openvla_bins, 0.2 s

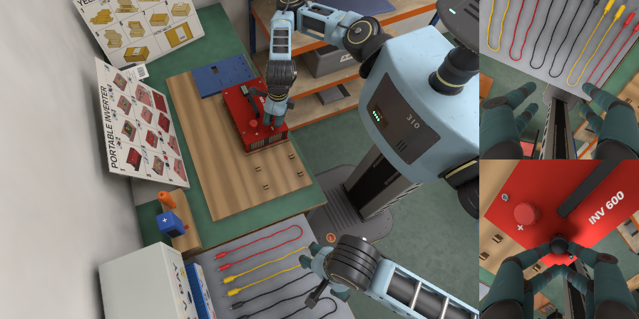R 120 -132 938, 7 43 90, 40 -84 37, 18, tips 17 -17 130, 19 17 130, -19 5 126, -19 -4 126. L 196 261 654, 6 43 90, -72 -60 34, 66, tips 18 41 131, 19 -41 131, -19 -41 131, -19 41 131. Base. Camera 896, -6 -43 -90

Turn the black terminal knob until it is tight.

126 131 127 130 146 169 7 128 127 130 128 130 131 128 129 129 128 127 129 128 128 128 128 128 128 151 128 128 128 128 128 128 128 128 128 128 128 128 128 128 128
